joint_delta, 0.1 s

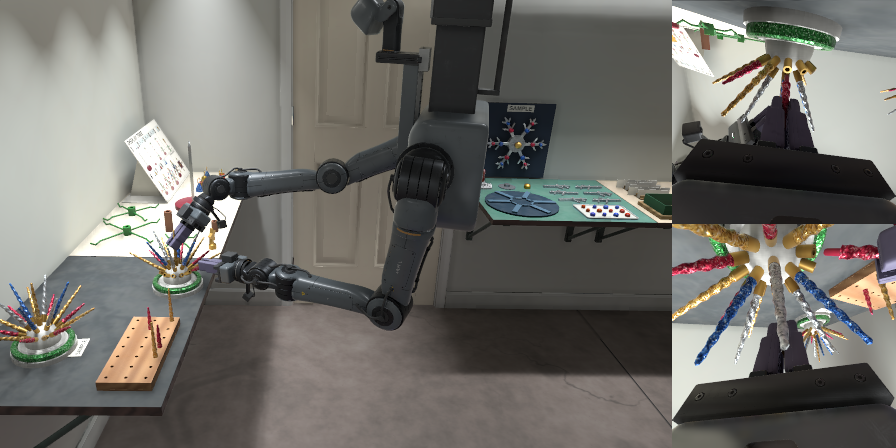R joints 59 -14 2 28 -36 -48 -12, 755 71 905, 41 59 -69, -82 57 -1, 9. L joints 3 -5 -11 90 -1 -11 -6, 647 91 863, 97 -22 -12, 23 97 3, 8. Torso joints 388. Base. Camera -51 1368 1594, 22 -90 -39, -97 -25 3

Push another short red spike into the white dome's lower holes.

R503500504494498497501491 L510498500480501509500492 B500500500
